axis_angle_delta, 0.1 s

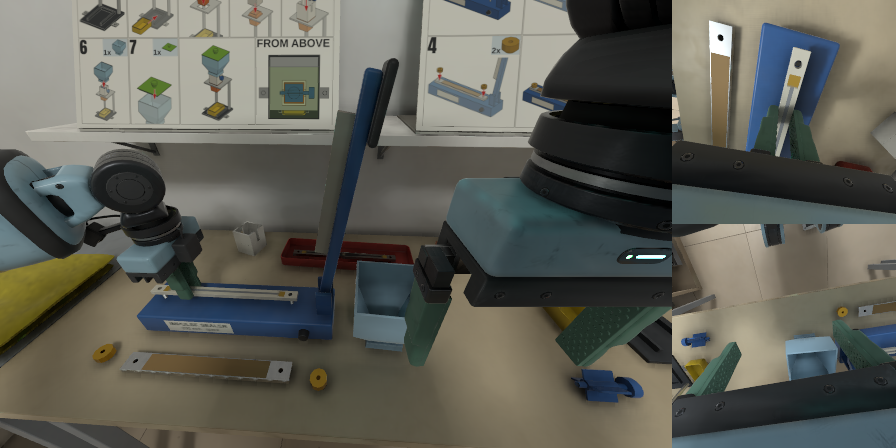R 346 -120 988, 0 0 -100, 0 100 0, 110. L 536 268 832, 1 -1 -100, 100 -5 1, 15. Base. Camera 255 0 1152, 84 0 -54, 0 -100 0

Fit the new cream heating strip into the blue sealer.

left position: 0.0 0.0 -0.7; gripper: 0.0
